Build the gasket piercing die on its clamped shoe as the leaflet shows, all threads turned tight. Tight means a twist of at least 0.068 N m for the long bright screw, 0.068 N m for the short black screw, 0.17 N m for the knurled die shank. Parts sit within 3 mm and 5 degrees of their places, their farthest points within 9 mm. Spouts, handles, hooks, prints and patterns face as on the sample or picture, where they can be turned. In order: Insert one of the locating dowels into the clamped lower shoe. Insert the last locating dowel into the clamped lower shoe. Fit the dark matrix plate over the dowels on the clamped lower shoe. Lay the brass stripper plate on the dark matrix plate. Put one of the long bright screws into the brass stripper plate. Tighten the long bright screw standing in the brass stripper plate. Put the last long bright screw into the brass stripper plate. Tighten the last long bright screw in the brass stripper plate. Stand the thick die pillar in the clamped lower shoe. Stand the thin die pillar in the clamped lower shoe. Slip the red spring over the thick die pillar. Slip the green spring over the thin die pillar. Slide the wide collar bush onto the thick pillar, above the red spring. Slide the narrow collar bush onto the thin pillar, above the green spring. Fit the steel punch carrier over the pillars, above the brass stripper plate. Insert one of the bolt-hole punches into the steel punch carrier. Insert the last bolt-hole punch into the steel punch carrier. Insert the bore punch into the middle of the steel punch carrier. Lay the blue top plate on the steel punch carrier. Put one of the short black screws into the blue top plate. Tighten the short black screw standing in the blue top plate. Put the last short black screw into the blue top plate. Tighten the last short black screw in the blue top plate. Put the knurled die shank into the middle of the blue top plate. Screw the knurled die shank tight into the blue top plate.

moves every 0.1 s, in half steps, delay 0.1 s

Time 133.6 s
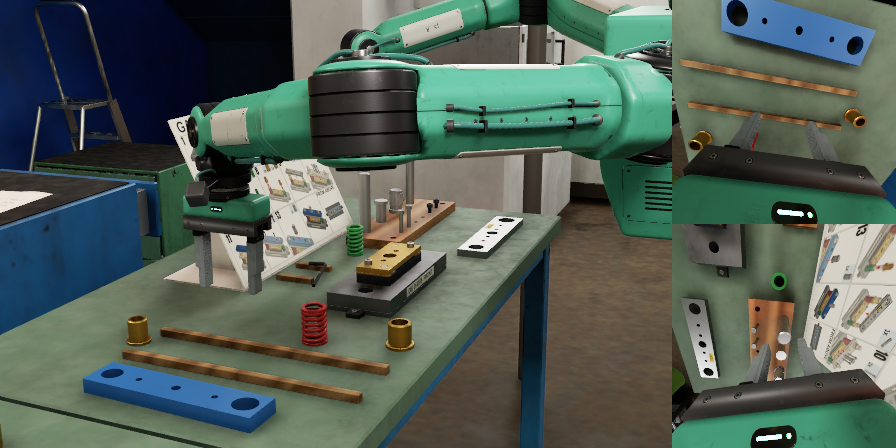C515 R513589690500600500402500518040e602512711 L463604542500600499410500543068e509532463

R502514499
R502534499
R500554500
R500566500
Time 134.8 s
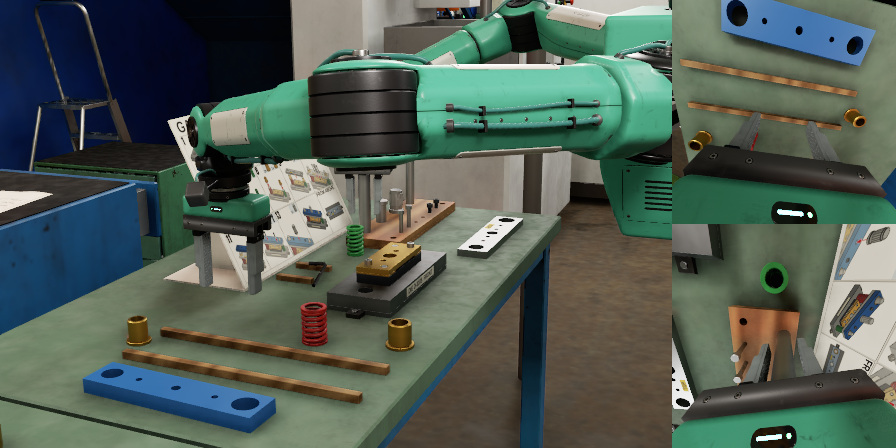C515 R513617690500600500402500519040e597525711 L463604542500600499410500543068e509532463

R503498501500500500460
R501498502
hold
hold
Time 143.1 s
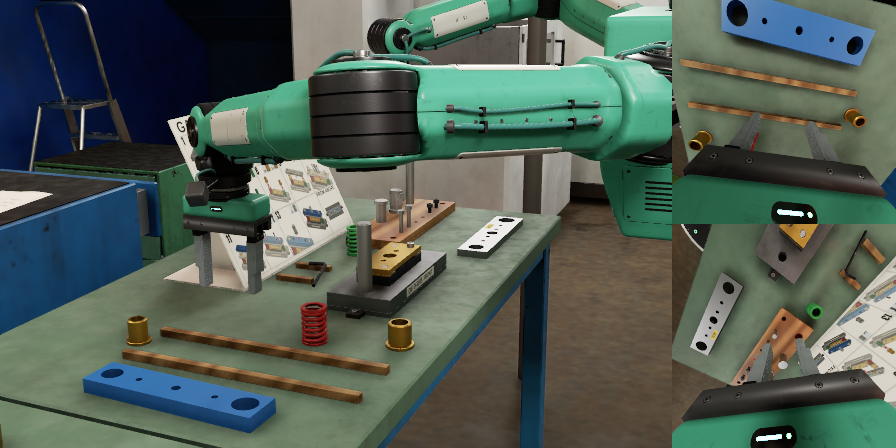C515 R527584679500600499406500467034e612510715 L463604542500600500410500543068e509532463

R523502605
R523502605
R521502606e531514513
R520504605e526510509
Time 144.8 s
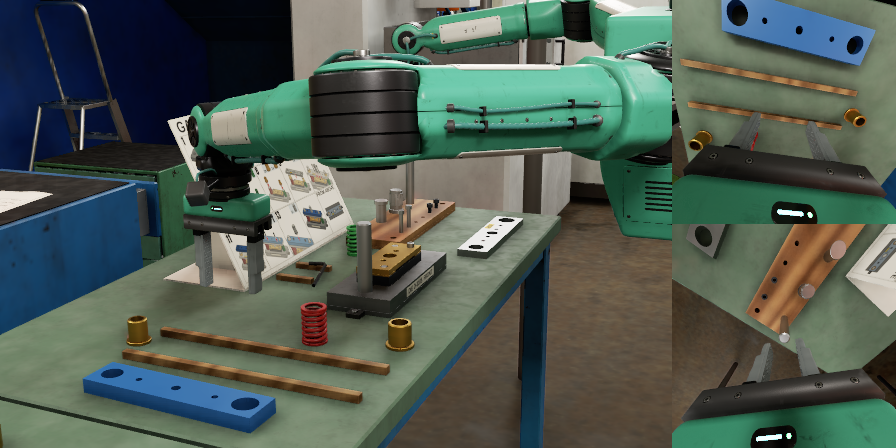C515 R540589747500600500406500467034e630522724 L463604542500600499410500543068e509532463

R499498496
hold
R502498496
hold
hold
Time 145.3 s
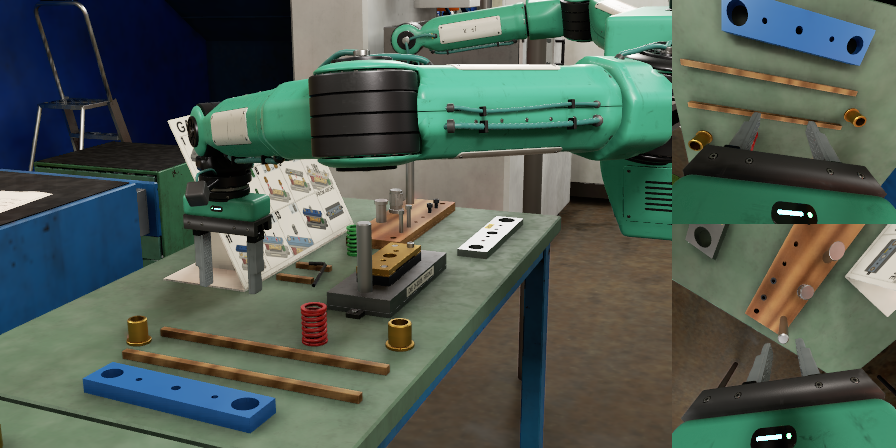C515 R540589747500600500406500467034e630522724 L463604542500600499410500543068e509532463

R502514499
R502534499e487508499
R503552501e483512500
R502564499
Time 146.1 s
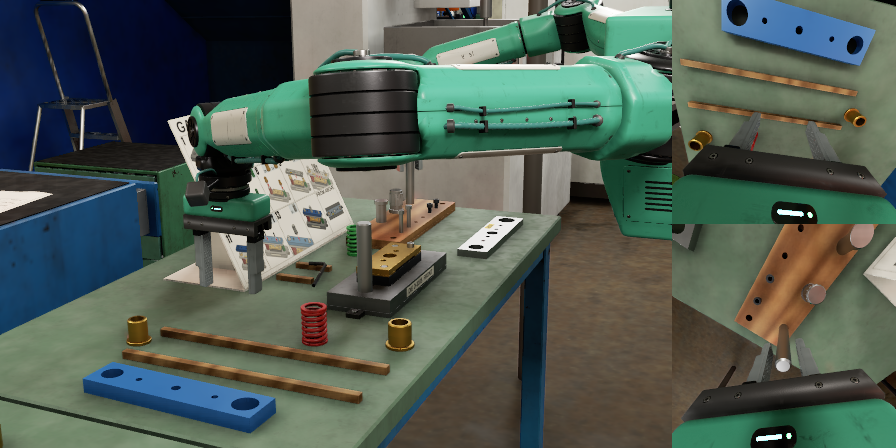C515 R540609747501600500406500467034e627528724 L463604542500600499410500543068e509532463

R502528499
R503516498
R503506498
hold
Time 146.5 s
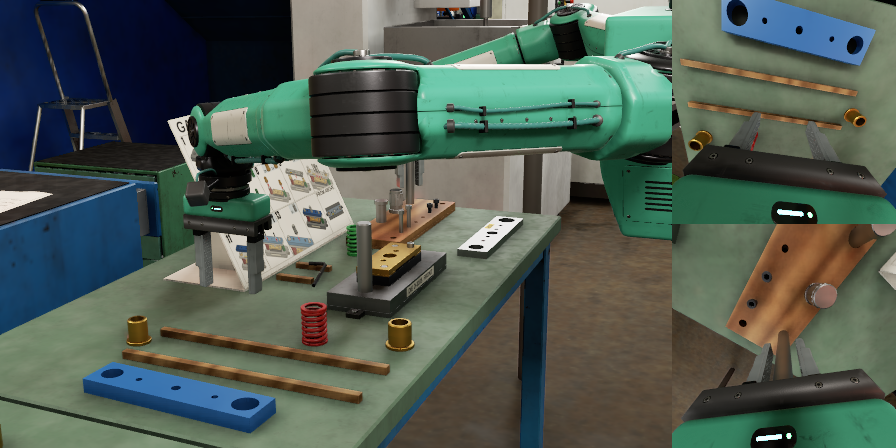C515 R540616747500600500406500467034e626531724 L463604542500600499410500543068e509532463

R502496499500500500466
hold
R499498498
hold
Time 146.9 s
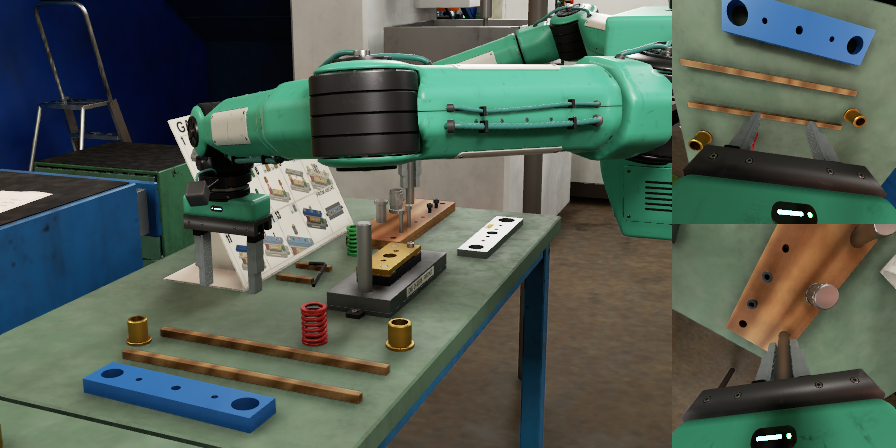C515 R540617747501600500406501467018e626531724 L463604542500600499410500543068e509532463

hold
R502498499
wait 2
R502478499
R502456496
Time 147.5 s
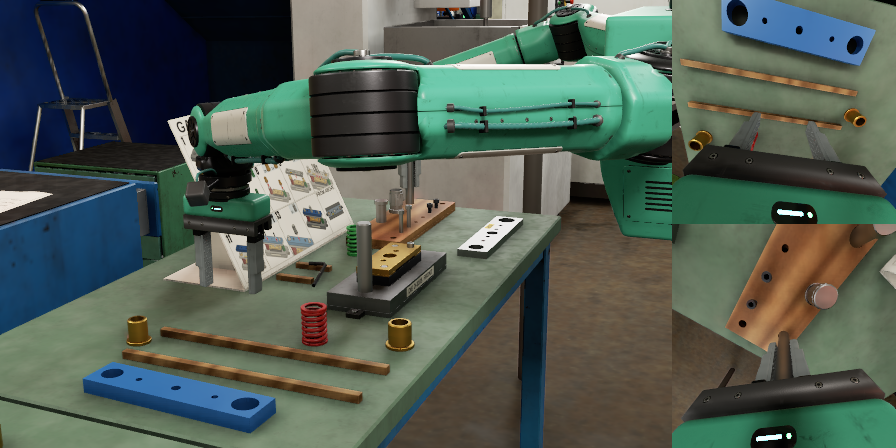C515 R540617747501600500406501467018e626531724 L463604542500600499410500543068e509532463

R501432480
R498418458
R497426432e507462496
R498446412
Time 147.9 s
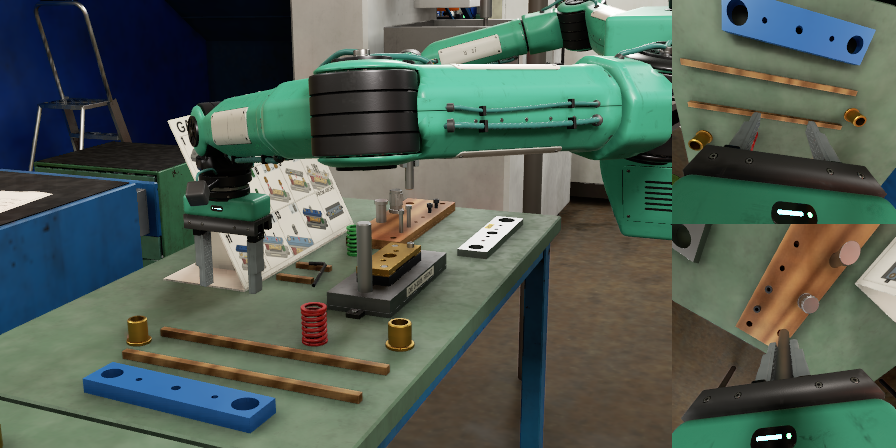C515 R539602741500600500406500467018e629526724 L464604542500600499410500543068e509532463

R496464401
R497478399
R496488397
R494492395e476488492
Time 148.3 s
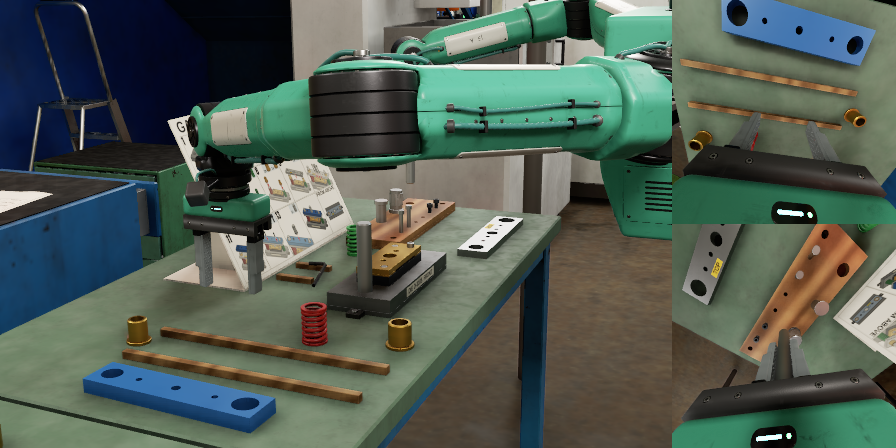C515 R538596722500600500406501467018e630520723 L463604542500600499410500543068e509532463

R494498395e469484490
R496502397e462484487
R496504397
R497506396
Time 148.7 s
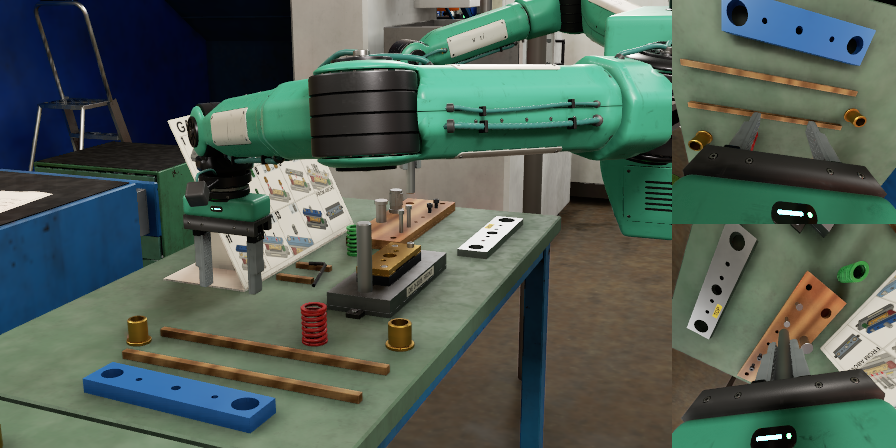C515 R536596696500600500406501467018e624517721 L463604542500600499410500543068e509532463

R497510396
R497512399
R495516400e439492474
R495516400
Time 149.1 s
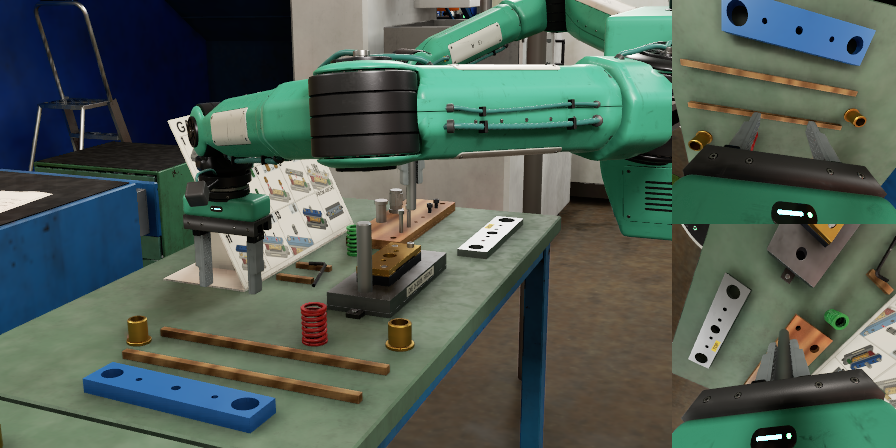C515 R535599673501600500406501467018e614516718 L463604542500600499410500543068e509532463

R495518400
R496522404
R498522415
R500520428e446504466
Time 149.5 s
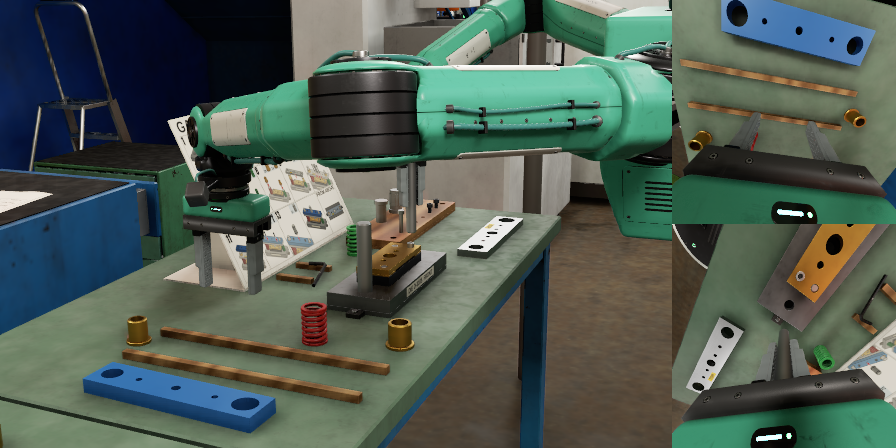C515 R533604651501600500406501467018e600515711 L463604542500600499410500543068e509532463

R500518450
R501512473
R502504489
hold
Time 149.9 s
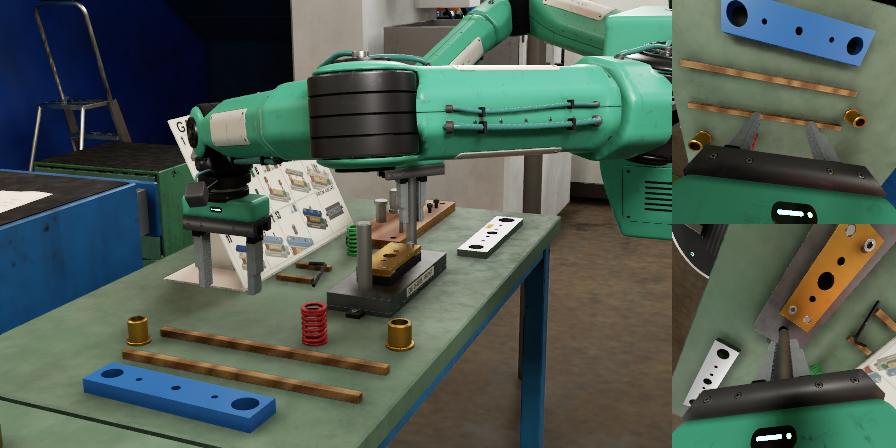C515 R532608641501600500406501467018e591516705 L463604542500600500410500543068e509532463

hold
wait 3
R504496502
R503496505
hold
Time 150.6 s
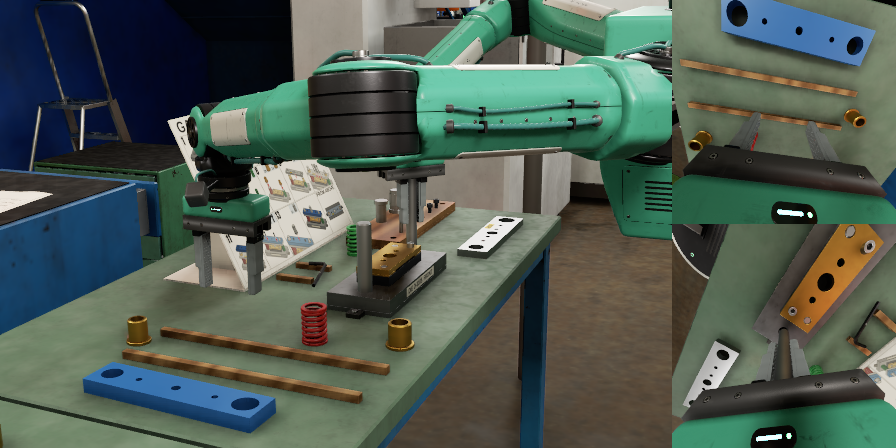C515 R532608641501600500406500467018e591516705 L463604542500600500410500543068e509532463

hold
hold
R503504498
R503510498
R504514499
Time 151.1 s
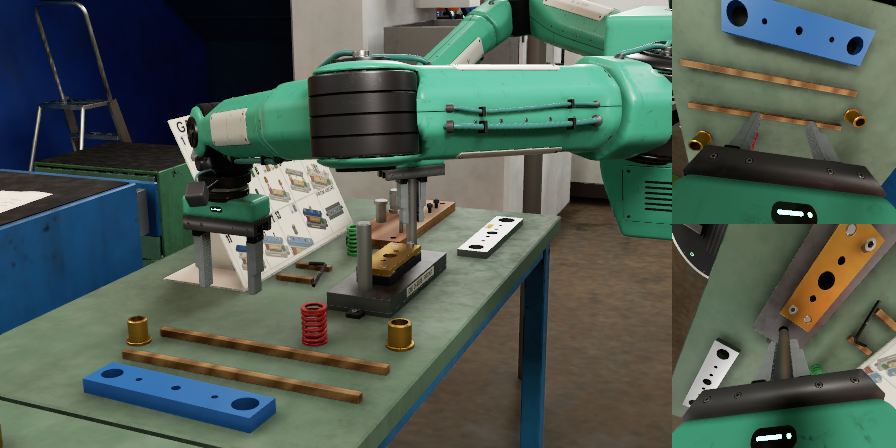C515 R532609642501600500406500467018e591517705 L463604542500600500410500543068e509532463

R503512501
R503510501
R503512501
hold
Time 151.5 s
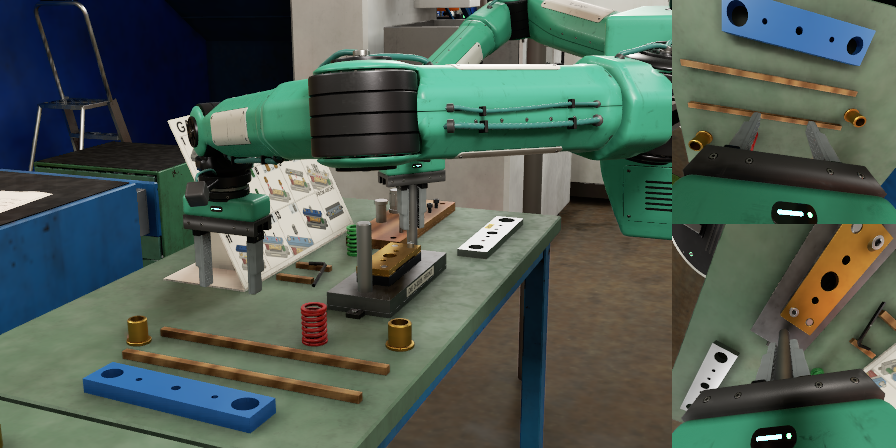C515 R533611641501600500406500467018e590518705 L464604542500600500410500543068e509532463

hold
R503520501
R504528502
R504534502
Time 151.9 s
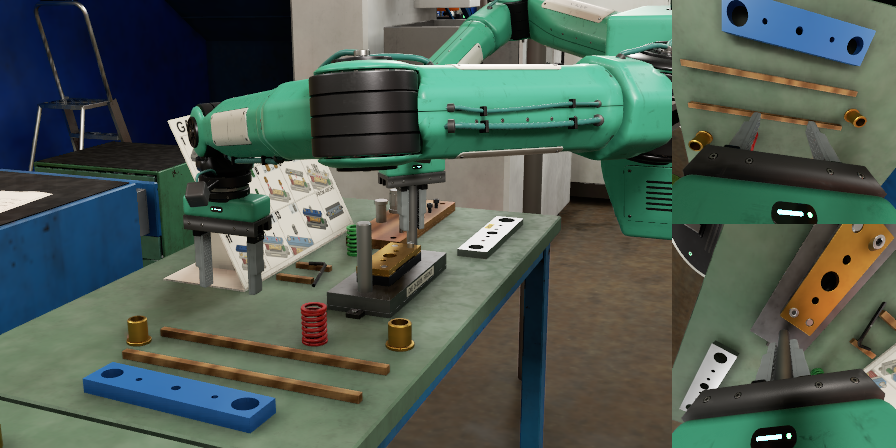C515 R533612641500600500406500467018e589519705 L464604542500600500410500543068e509532463

R504542502
R504544502
R504546502
R504542502
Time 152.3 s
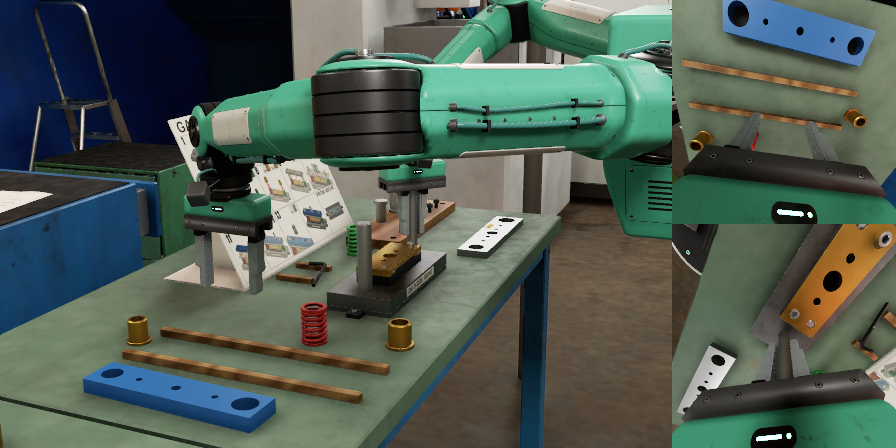C515 R533614641500600500406500467018e589520705 L464604542500600500410500543068e509532463

R504540502
R503538501
R503538501
R503540501
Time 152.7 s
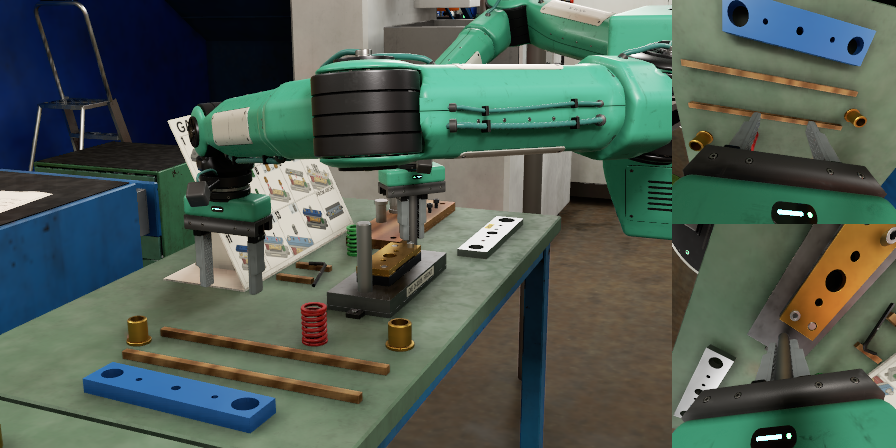C515 R533616641500600500406500467018e588521705 L464604542500600500410500543068e509532463

hold
hold
R504520502e496504498
R502506503500500500512
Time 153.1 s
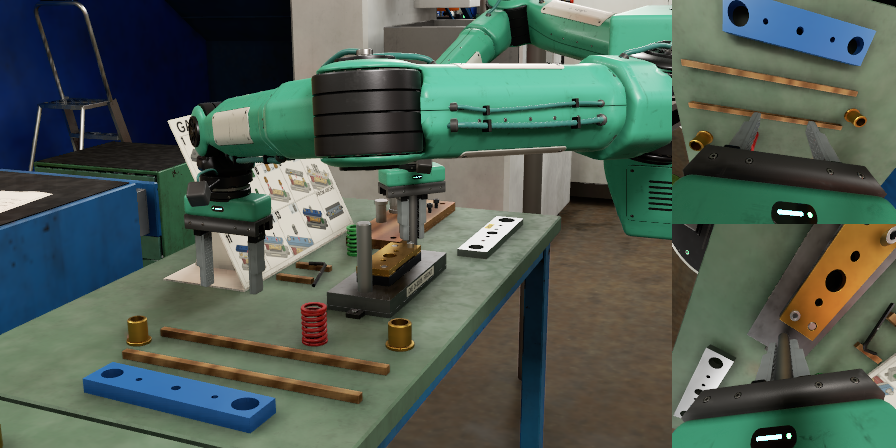C515 R533616641500600500406500467018e588521705 L464604542500600500410500543068e509532463

R502502503
R504500502
hold
R504496499 L507496500500500500486
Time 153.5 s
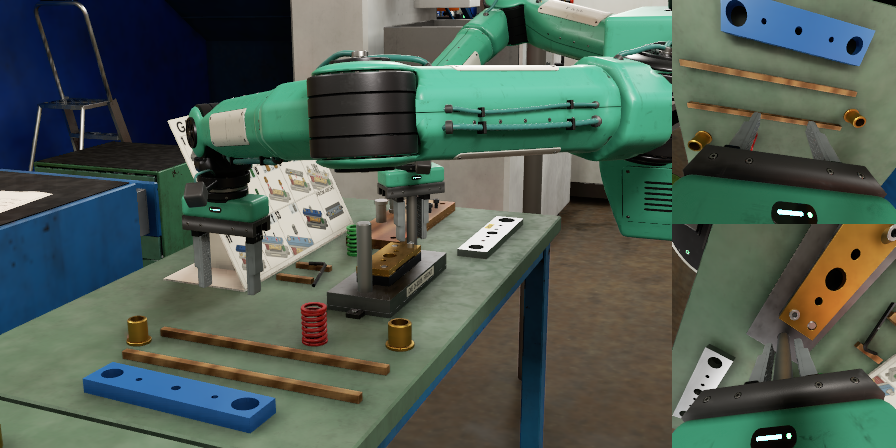C515 R532616642500600500406500467030e589520705 L463604542500600499410500543068e509532463

R503482501 L518498509
R503466501 L533502521
R503446501 L552504535
R504428502 L568508543
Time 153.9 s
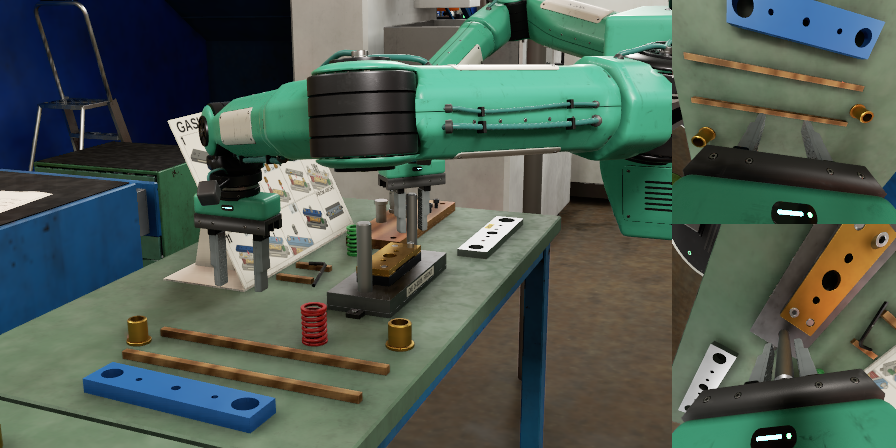C515 R533611642500600500406500467030e590518705 L468604545500600499410500543054e509532463

R504418502 L576514548
R499420506500500500520 L577518547
R478442525e512476499 L566520540499500498500
R456472546e502496499 L553522532
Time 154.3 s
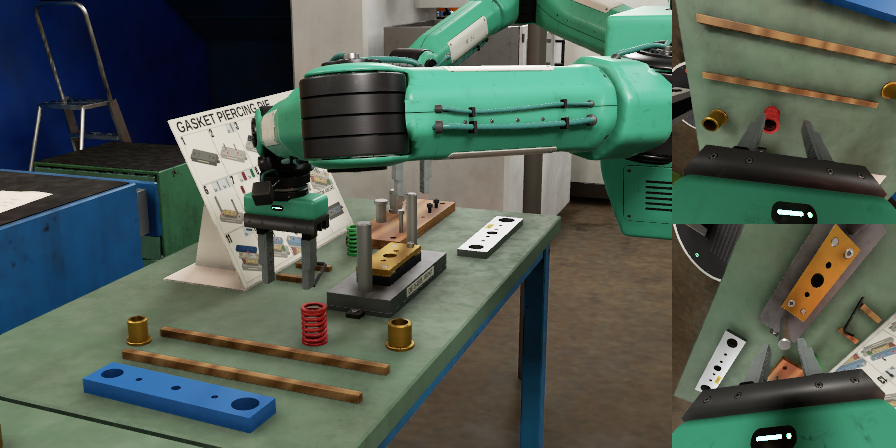C515 R532594643500600500406500467049e594511706 L484607555500600499410500543054e507533467

R443510558e491520501 L535518523
R439538563e484536501 L522510514
R440552562e477542498 Le498496508
R445558559e475544495
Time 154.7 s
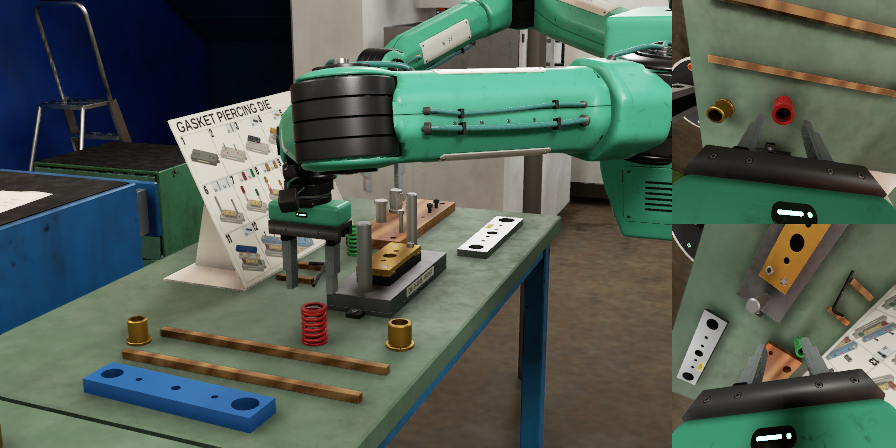C515 R519598656501600500406501467050e594513706 L491611559500600499410501543054e505535471

R453556549e473542492
R460550541e474538491
R473534528
R487520516
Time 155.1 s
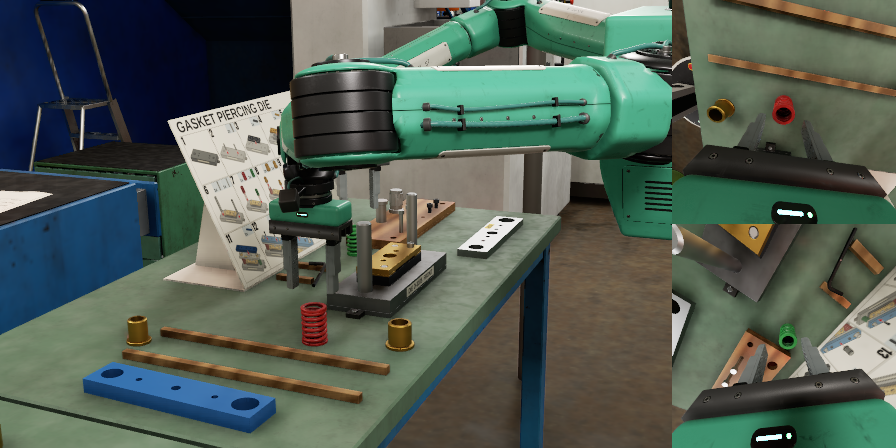C515 R509609667501600500406501467050e589521705 L491611559500600499410501543054e505534471

R497508507
R501500502
hold
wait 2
L503516501
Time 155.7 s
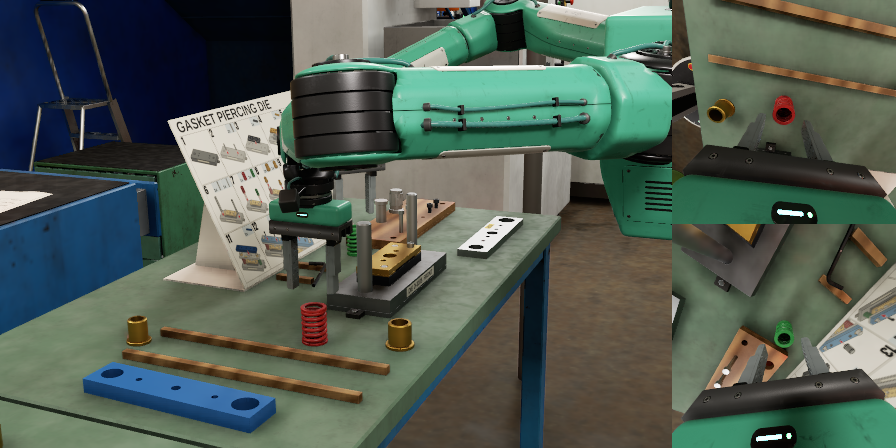C515 R507611668500600500406500467050e588523705 L491611559501600499410501543054e505534471

L503532501
L502540499
L500540500
L501530502
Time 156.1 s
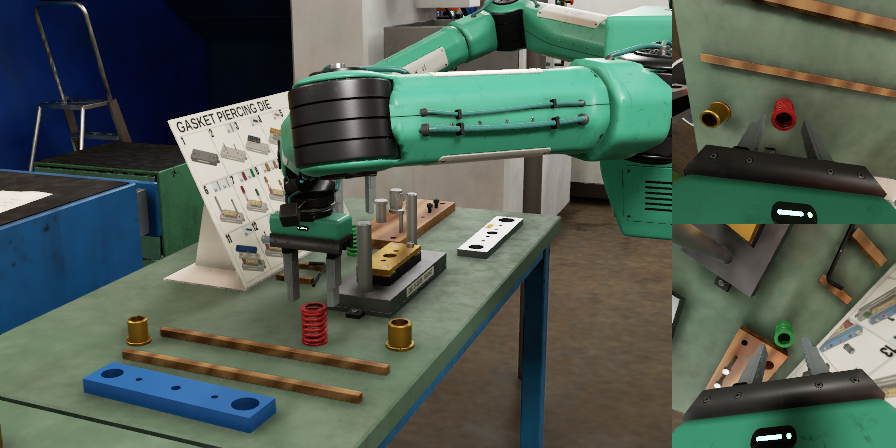C515 R507611668500600500406500467050e588523705 L491617559501600499410501543054e504536472

L503516501
L503506501
hold
hold
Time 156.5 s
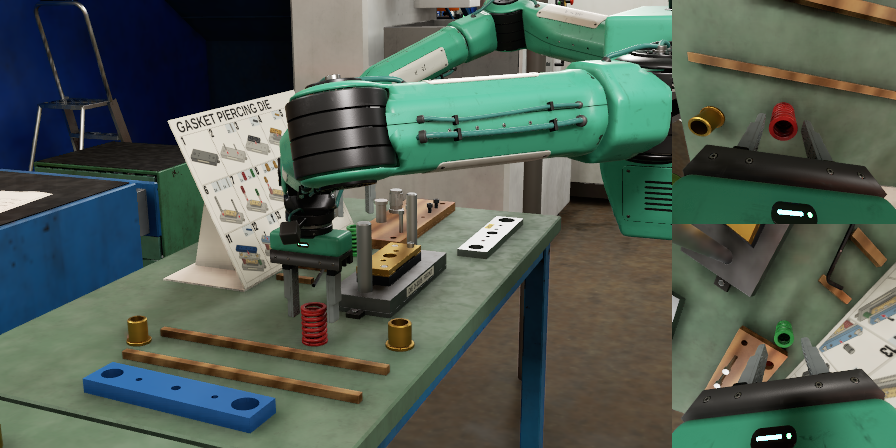C515 R507611668500600500406500467050e588523705 L491622559501600499410501543054e504538472

L502498499500500500460
L503498501500500500460
L503498501500500500460
L503498501500500500490
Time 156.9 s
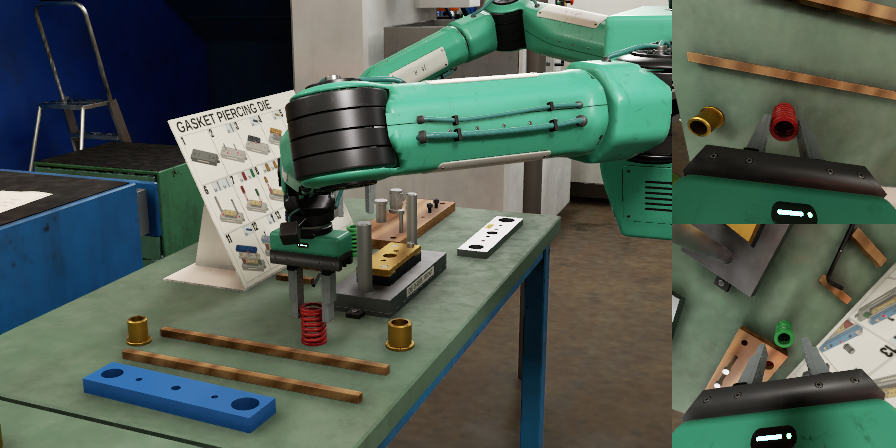C515 R507611668500600500406500467050e588523705 L491622559501600499410501543037e504539472

L503498501500500500490
L503498501500500500490
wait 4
L502486499
L503470501
L511442512
L517418525e495464513
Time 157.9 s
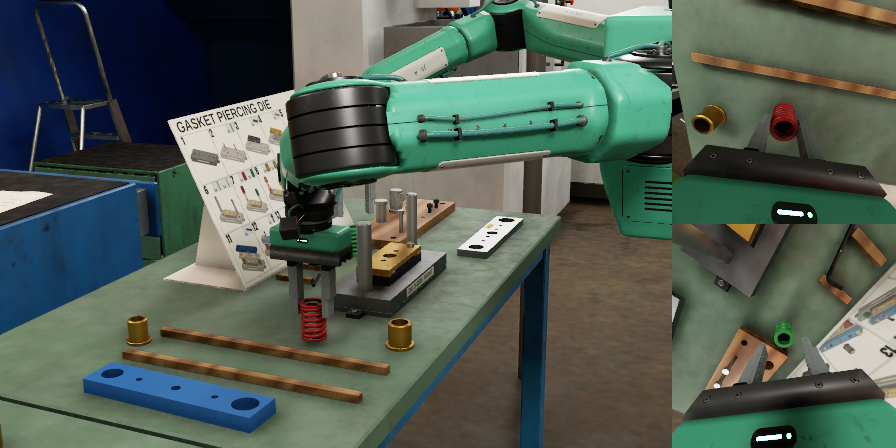C515 R507611668500600500406500467050e588523705 L491619559501600499410501543037e504538472

L526408538e490458528
L532410551e486458541
L535416559e484462552
L538418564e484460559
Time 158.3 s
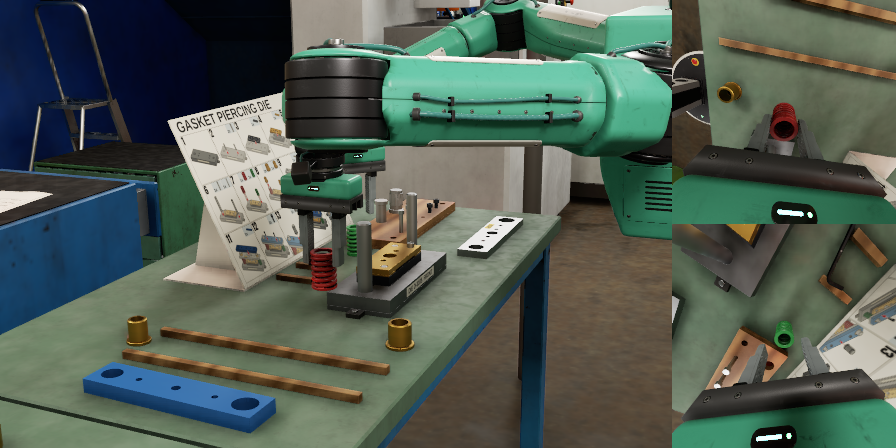C515 R507611668500600500406500467050e588524705 L495603566501600499410501543037e503529477

L543426567e485462563
L544434572e485466575
L542458573e487476577
L541482569e488486576
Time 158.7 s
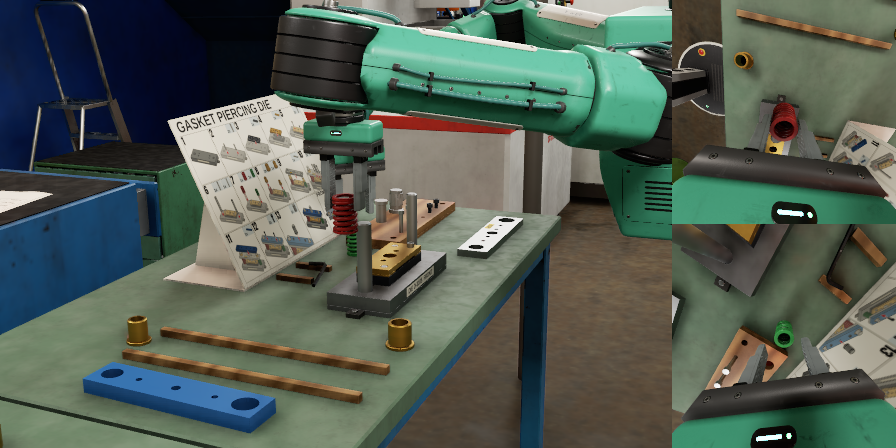C515 R507611668500600500406500467050e588523705 L504584583500600499410501543037e499520491

L529500546
L516508523
L507508507
hold
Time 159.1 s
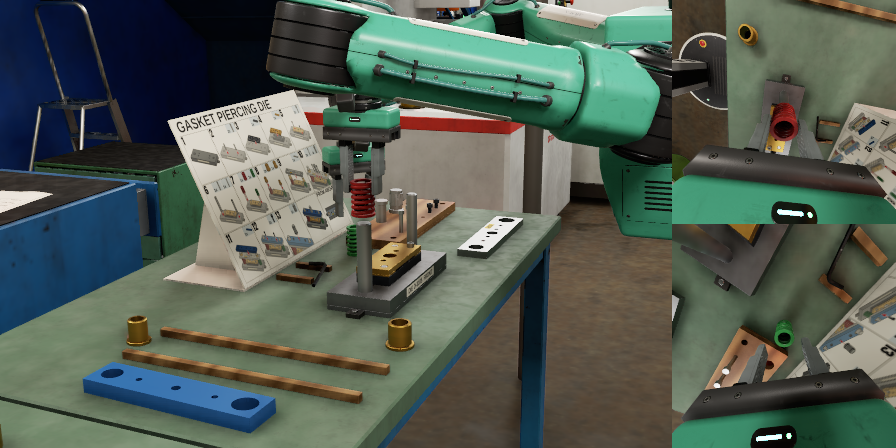C515 R507611668500600500406500467050e588523705 L510583594500600498410501543037e498518503

hold
hold
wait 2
L503498498
R502498499 L502498496
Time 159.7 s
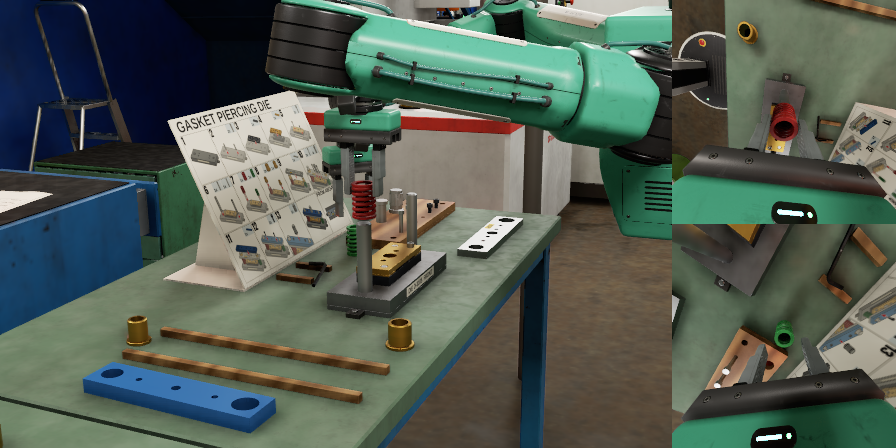C515 R507611668500600500406500467050e588523705 L510584594501600499410501543037e498519503

hold
hold
hold
L502504499
L502514499
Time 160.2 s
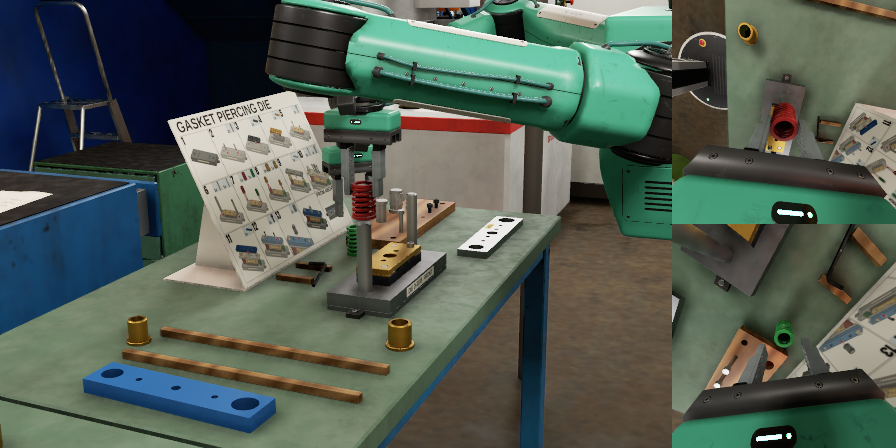C515 R507611668500600500406500467050e588523705 L510584593501600499410501543037e498519503

L502524499
L503534501
L503546501
L502554499
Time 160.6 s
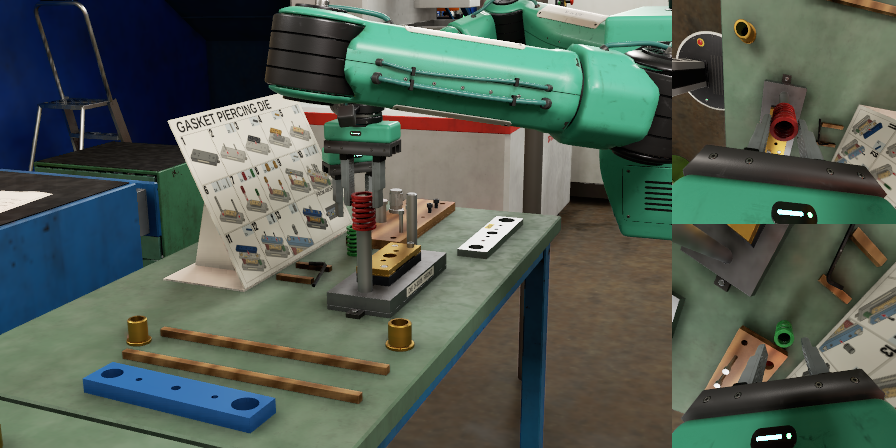C515 R507611668500600500406500467050e588523705 L510588594501600499410501543037e497522503

L502556499
L503558498e496528508
L502558499e496528508
L502554499e497526509
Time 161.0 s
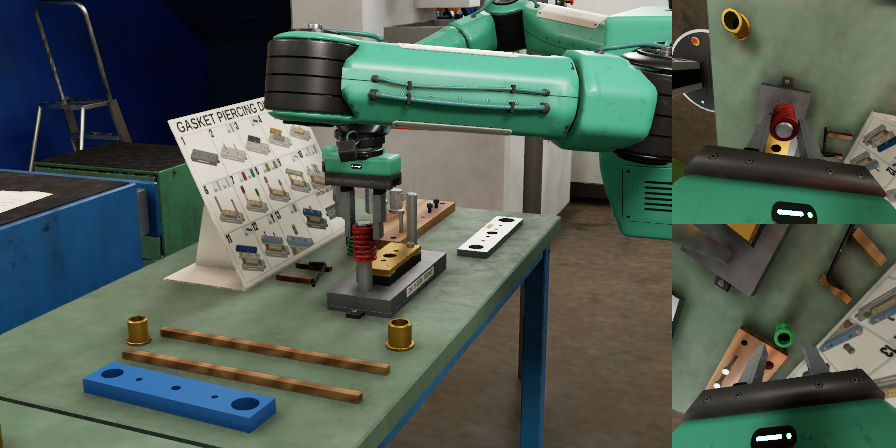C515 R507611668500600500406500467050e588523705 L510603593501600499410501543037e496528504

L502542499e497520507
L502528499e498516504
L503516501e498514504
L503512501
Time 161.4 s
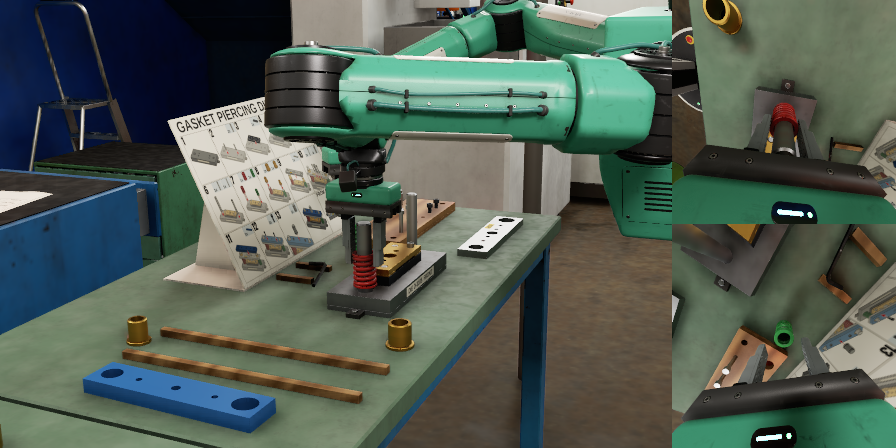C515 R507611668500600500406500467050e588523705 L510613593501600499410501543037e495533506

L502504499
hold
hold
L502498499
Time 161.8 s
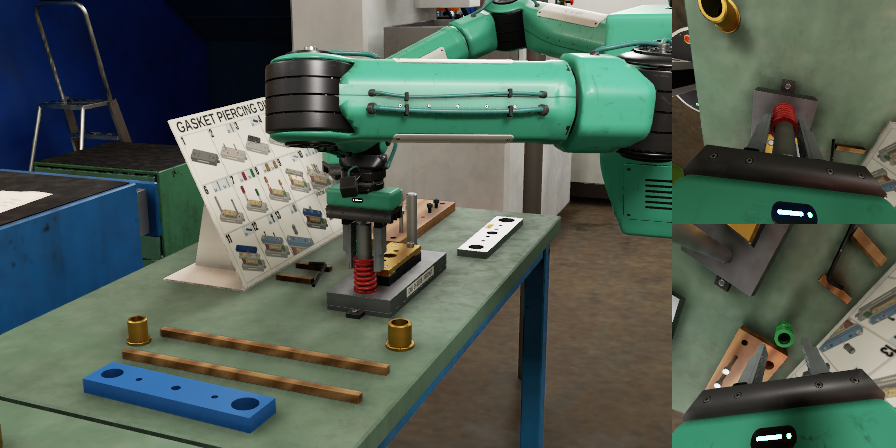C515 R507611668500600500406500467050e587523705 L510614593500600499410501543037e495534506

hold
hold
hold
L502498499500500500511
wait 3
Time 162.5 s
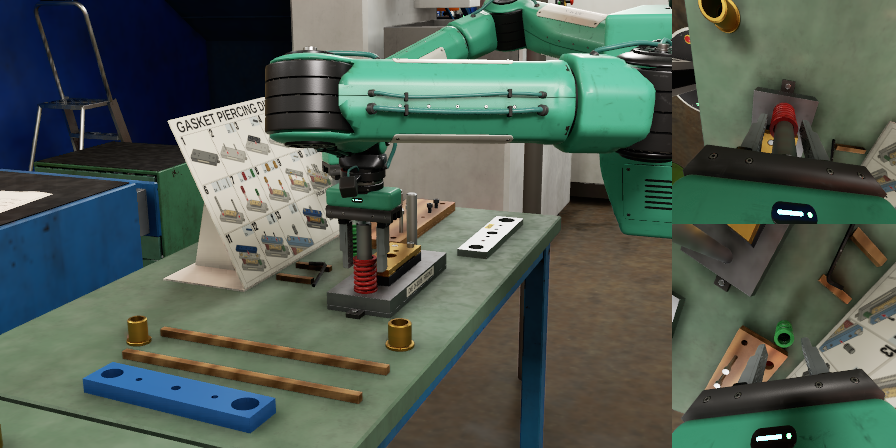C515 R507611668500600500406500467050e587523705 L510614593500600499410501543048e495534506

R502504499 L502492499
R502520499 L502476499
R502532499 L502454499
R502538499 L502428499
